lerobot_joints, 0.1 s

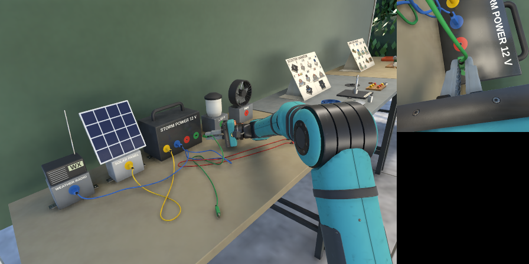R joints 56 28 88 89 77 -21, 730 -608 66, 92 37 -11, 13 -3 99, 9. Camera 216 217 500, 52 -76 -39, -84 -53 -9
{"j1.pos": 56.1, "j2.pos": 27.7, "j3.pos": 88.4, "j4.pos": 89.4, "j5.pos": 76.6, "j6.pos": -21.0, "grip.pos": 8}

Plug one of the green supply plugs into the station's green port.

{"j1.pos": 55.2, "j2.pos": 29.7, "j3.pos": 87.3, "j4.pos": 91.9, "j5.pos": 75.9, "j6.pos": -23.5, "grip.pos": 4}
